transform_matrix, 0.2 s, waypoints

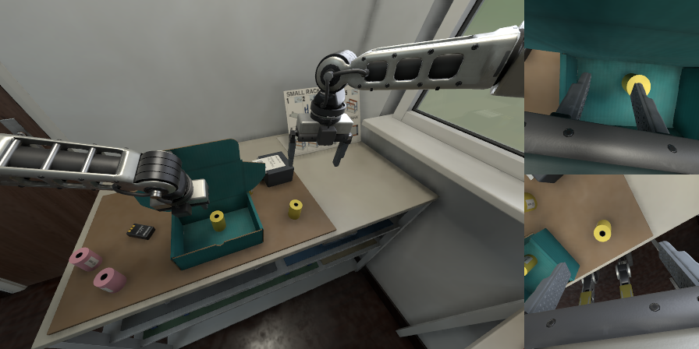R 485 -136 238, 0 0 -100, 0 -100 0, 110. L 411 188 136, 36 9 -93, 21 -98 -1, 50. Base. Head 0 43. Camera 123 0 527, 73 0 -68, 0 -100 0
right matrix: 1.000 0.000 -0.001 0.485 0.000 -1.000 0.001 -0.136 -0.001 -0.001 -1.000 0.238; gripper: 0.110
left matrix: 0.911 0.209 0.355 0.411 0.191 -0.978 0.085 0.188 0.365 -0.010 -0.931 0.136; gripper: 0.050
base: 0.000 0.000 0.000
head: 0.001 0.752

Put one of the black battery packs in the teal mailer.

right matrix: 1.000 0.000 0.000 0.485 0.000 -1.000 0.000 -0.136 0.000 0.000 -1.000 0.238
left matrix: 0.964 0.028 0.264 0.378 0.016 -0.999 0.046 0.277 0.265 -0.040 -0.964 0.157; gripper: 0.090
base: 0.000 0.000 -0.001
head: 0.005 0.743
